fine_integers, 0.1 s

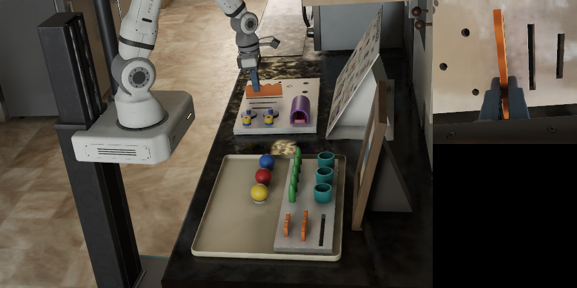R 373 237 62, 9 0 -100, 11 -99 1, 7. Base. Camera 871 -1664 939, -29 83 -48, 96 27 -11
37333,23659,6238,31327,1730,1431,688,0,0,0

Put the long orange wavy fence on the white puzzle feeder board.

37343,23664,5619,31335,1708,1373,23,0,1,0
